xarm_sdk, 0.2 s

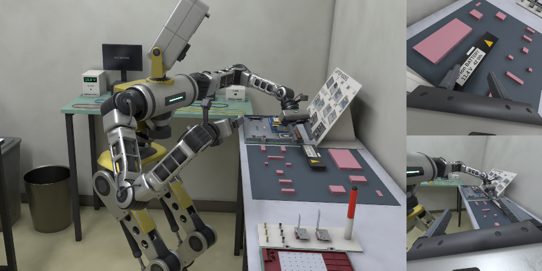R 367 -81 1008, -22 97 -8, 90 23 36, 110. L 461 361 865, 62 -42 -66, -55 -83 1, 63. Base. Camera 1055 -1197 1415, -54 78 -32, 82 57 2
right.set_servo_cartesian([366.7, -80.7, 1008.4, 103.1, -68.3, -179.5])
right.set_gripper_position(850)
left.set_servo_cartesian([461.4, 361.2, 864.6, 179.5, -48.5, -33.1])
left.set_gripper_position(487)
base.move(0.0, 0.0, 0.0)

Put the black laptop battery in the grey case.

right.set_servo_cartesian([366.8, -80.6, 1008.4, 103.0, -68.3, -179.4])
left.set_servo_cartesian([484.0, 345.6, 864.8, 180.0, -48.7, -42.7])
